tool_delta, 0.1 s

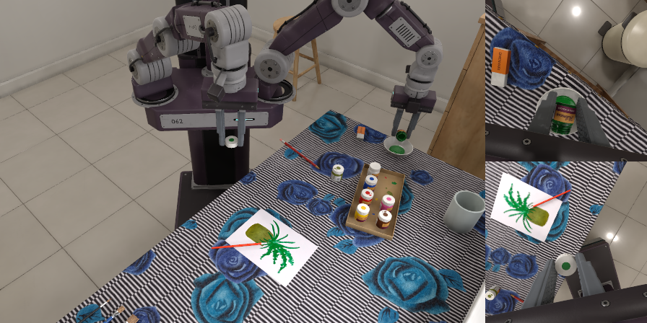R -27 561 675, 0 100 1, -100 0 6, 30. L 480 750 932, -1 100 -2, 95 0 -30, 30. Camera 803, 0 68 73, 100 0 0

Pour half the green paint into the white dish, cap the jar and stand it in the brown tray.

R500500500500500500494 L500499501500482500494
